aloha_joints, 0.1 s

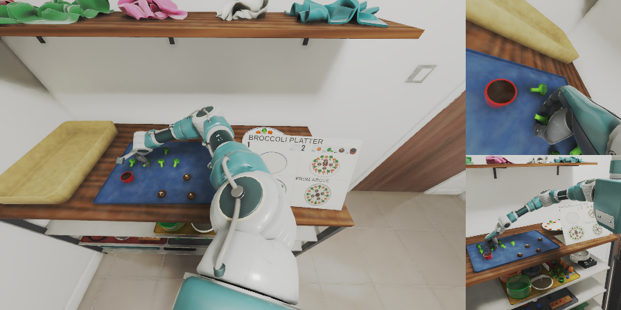R joints 65 60 -88 67 56 -37 46, 631 -456 19, 0 -1 -100, 94 -34 1, 15, tips 15 26 124, 15 67 125, 6 44 74, -10 40 66, -21 39 60. Torso joints 782. Base. Head -76 48. Camera 73 -82 641, 16 -65 -75, -97 -24 0
[1.132, 1.044, -1.536, 1.173, 0.984, -0.640, 0.812, 0.16, 0.015, 0.026, 0.124, 0.015, 0.067, 0.125, 0.006, 0.044, 0.074, -0.010, 0.040, 0.066, -0.021, 0.039, 0.060, 0.782, 0.000, 0.000, 0.000, -1.325, 0.837]

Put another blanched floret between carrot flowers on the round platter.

[1.128, 1.041, -1.537, 1.165, 0.985, -0.635, 0.809, 0.15, 0.015, 0.026, 0.124, 0.015, 0.068, 0.125, 0.006, 0.044, 0.074, -0.010, 0.041, 0.065, -0.021, 0.039, 0.060, 0.782, 0.000, 0.000, 0.000, -1.325, 0.837]
